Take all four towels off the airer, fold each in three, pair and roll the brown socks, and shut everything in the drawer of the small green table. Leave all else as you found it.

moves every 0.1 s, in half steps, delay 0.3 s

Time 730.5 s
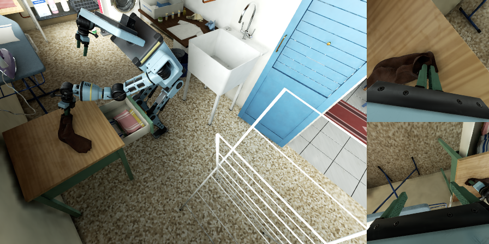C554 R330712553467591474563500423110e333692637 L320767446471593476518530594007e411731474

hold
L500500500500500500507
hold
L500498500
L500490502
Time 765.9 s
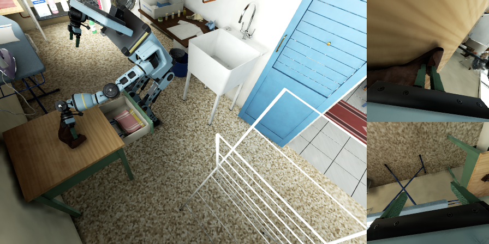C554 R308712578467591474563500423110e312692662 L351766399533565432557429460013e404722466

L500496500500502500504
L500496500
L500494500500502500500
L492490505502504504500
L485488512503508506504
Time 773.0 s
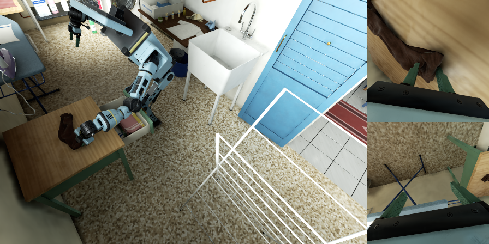C554 R308712578467591474563500423110e311692662 L358767394447585505570547446041e437733450

L496504504500500500495
L498504502500500500495
L498504502500500500495
L496504502500500500495
L496504502500500500495
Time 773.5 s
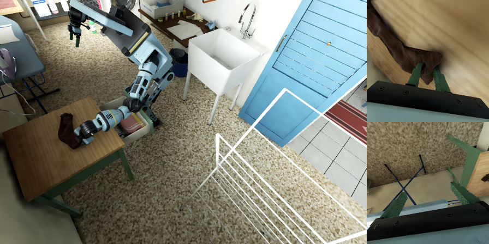C554 R308712578467591474563500423110e311692662 L358768395447585504570547446028e437734450

L496504502500500500495
L496504502500500500495
L496504502500500500495
hold
L500502500500500500497
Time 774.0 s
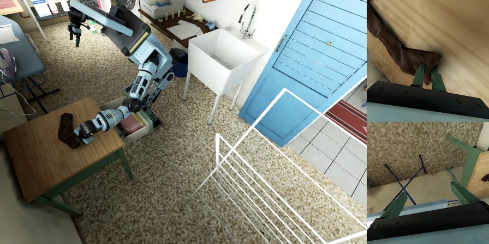C554 R308712578467591474563500423110e311692662 L357769395447585504570547446016e436734450

L500502500500500500496
L500500500500500500497
hold
L500502500500500500497
hold
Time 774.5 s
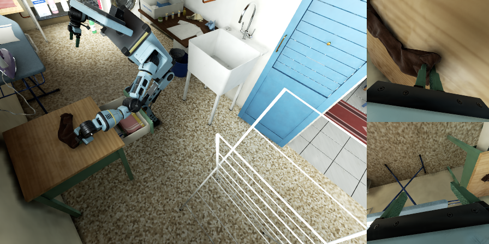C554 R308712578467591474563500423110e311692662 L357769395447585504570547446009e436735451

hold
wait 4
L498494500493500491500
L496488502488502483500
L494484505484502480500
L494482505484502480500
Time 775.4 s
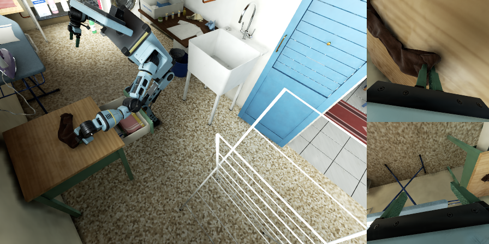C554 R308712578467591474563500423110e311692662 L357769395447585504570546446008e436735451

L494482503484502482500
L494482503484502482500
L494486505484502480500
L492488505484502480500
L492488505484502480500
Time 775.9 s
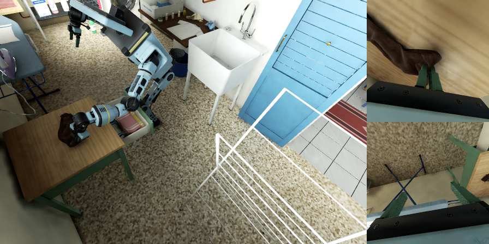C554 R308712578467591474563500423110e311692662 L355765396463593492576525440008e433732450

L494488505484504480500
L492486505482504482500
L492488505482502482500
L492486503482502482500
L492486503484502480500
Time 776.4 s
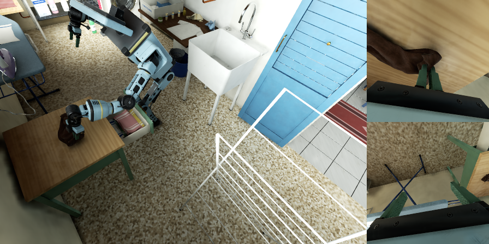C554 R308712578467591474563500423110e311692662 L354761398480595478577501436008e428728451

L490492505484502480500
L489498507482502482500
L489500507482504482500
L489500507482504482500
L489500507482502482500
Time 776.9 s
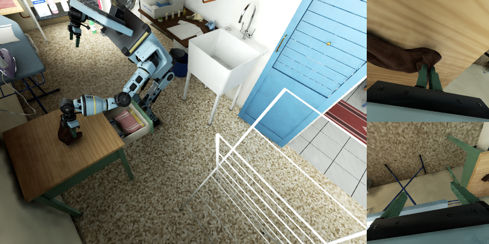C554 R308712578467591474563500423110e311692662 L351758399496593463574477436007e422725452

L489500509482502482500
L489498507482504480500
L489500507482504482500
L491506507482502484500
L491514507484502484500
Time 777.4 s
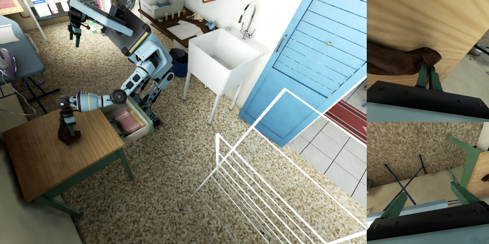C554 R308712578467591474563500423110e311692662 L348758401510585448566455440007e415724456

L489518507484504484500
L491518507484504484500
L491518509486504483500
L491516507486504485500
L494510505491502491500
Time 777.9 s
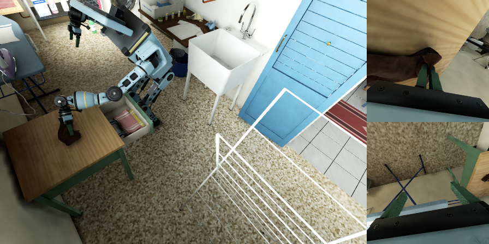C554 R308712578467591474563500423110e311692662 L345761403521573435556436447007e408723461

hold
hold
hold
hold
hold
hold
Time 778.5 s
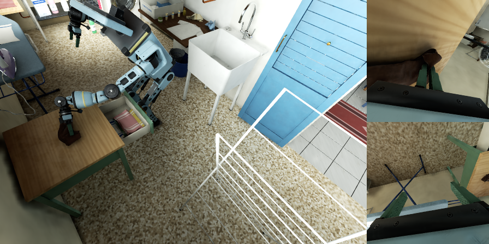C554 R308712578467591474563500423110e311692662 L344764404526566429549428451007e404723466

L498506502498504498500
L496510504498508498505
hold
L500500500500502500503
L500496498
L502496498500500500506
L502494498
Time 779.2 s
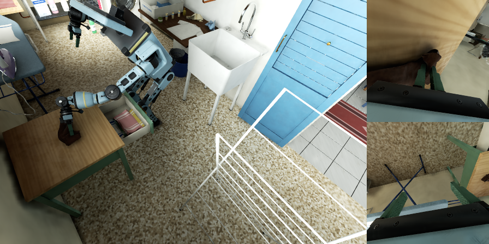C554 R308712578467591474563500423110e311692662 L344765405524565428547427450013e405725466

L500494500500500500506
L500494500
L500494500
L494494505502502502500
L489492511505504506504
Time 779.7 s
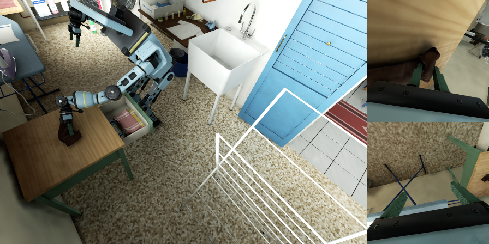C554 R308712578467591474563500423110e311692662 L344764404523565428547427450028e405725465

L487490513505504506500
L487492513505504506500
L485492514505504506500
L487492513505504508505
L493486509509502511500
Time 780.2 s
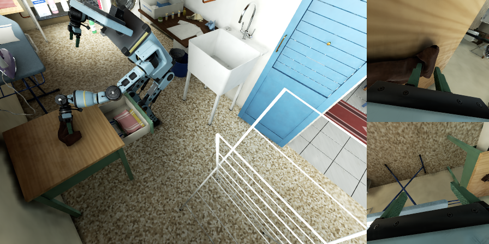C554 R308712578467591474563500423110e311692662 L342762406520567429548430447032e406725464

L498482502515500512503
L500480500518500514500e516488478
L500480502518500516503
L502478500518498516500
L500480500518500514503
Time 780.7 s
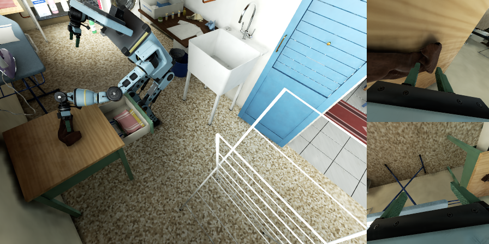C554 R308712578467591473563500423110e311692662 L340759409512574434552438441040e408725462

L500480502518500514500
L502480502518500516503
L506488495518498518500
L509498491520498518503
L509502489522498518500
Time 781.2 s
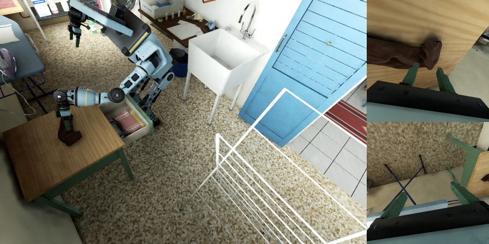C554 R308712578467591473563500423110e311692662 L340753409501585447559457432046e412723458

L509500487522498518503
L509500489520498518500
L511502489520496518503
L509502489520498518500
L509500489522498518503
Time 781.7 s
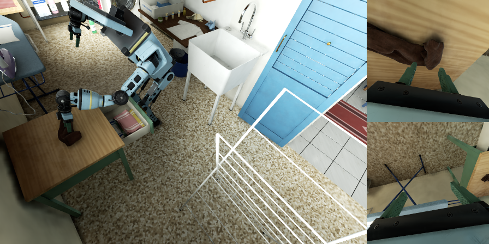C554 R308712578467591473563500423110e311692662 L342751407486592464566481427055e418724454

L511498489522498518500
L509500489520498518503
L509500489520496518500
L509498489520496518500
L505498493
